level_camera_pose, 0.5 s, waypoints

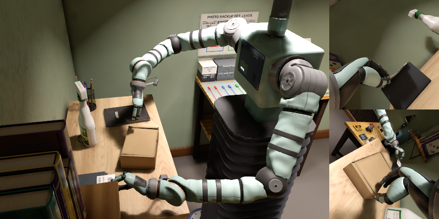R -115 655 961, -21 98 1, 4 2 -100, 26, tips 13 20 104, 17 58 106, 4 59 105. L -156 691 607, -83 56 6, 56 83 -4, 0, tips 13 -35 105, 18 -45 106, 3 -44 106. Base. Camera 773, 1 54 84, 100 -1 0
R471664490479598501504502400026t500500500i500500500m500500500 L461673402417556506556583496000t500500500i500500500m500500500 B500500500

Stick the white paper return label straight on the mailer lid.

Rt500499500 L461672402418556506556583496000t501488496i499508496m501506497
